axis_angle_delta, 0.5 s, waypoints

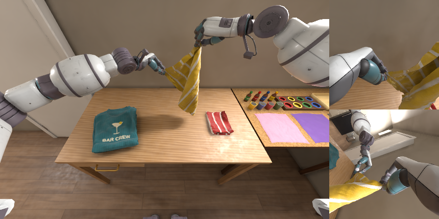R 705 -158 1334, 69 28 -67, 6 90 44, 0, tips 19 50 153, 31 63 155, 5 60 155. L 738 11 1167, 12 -68 -72, -99 -3 -13, 0, tips 18 -50 153, 31 -61 154, 5 -61 154. Base. Head 0 49. Camera 106 0 1546, 66 0 -75, 0 -100 0

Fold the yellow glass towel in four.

right position: 2.8 -2.6 -2.2; rotation: 0.77 0.56 0.30 11.4; thumb: 0.6 3.0 -1.3; index: -0.3 -2.2 -1.0; middle: 0.2 -0.9 -0.5
left position: 1.1 2.7 4.8; rotation: 0.96 -0.25 -0.15 16.3; thumb: 0.7 -3.0 -1.4; index: -0.2 2.1 -1.0; middle: 0.2 1.0 -0.6
base: 0.0 0.0 0.0
